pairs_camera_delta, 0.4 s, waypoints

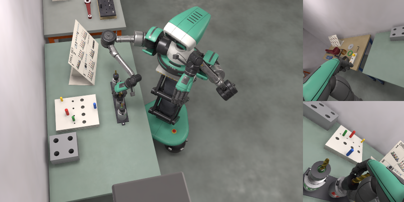R -220 -32 1995, -8 51 85, -100 -3 -7, 32, tips 12 23 124, 23 71 125, 5 68 125, -10 43 56, -22 42 51. L 145 -40 1559, -8 52 85, 47 -73 49, 96, tips 15 12 123, 21 -106 124, 4 -106 125, -13 -107 122, -28 -104 102. Base. Camera 1834, 8 -52 -85

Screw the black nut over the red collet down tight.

R: position x=+0 y=+4 z=+0 rotation rx=-0.1 ry=+0.3 rz=+0.4 grip=+4 thumb thumb_x=-1 thumb_y=-2 thumb_z=+0 index index_x=+2 index_y=+2 index_z=+0 middle middle_x=+0 middle_y=+3 middle_z=+0 ring ring_x=+0 ring_y=+0 ring_z=+0 little little_x=+1 little_y=-1 little_z=+1 | L: position x=+0 y=+1 z=+0 rotation rx=+0.1 ry=+0.1 rz=-0.2 | base forward=+0 left=+0 turn_left=+0.0
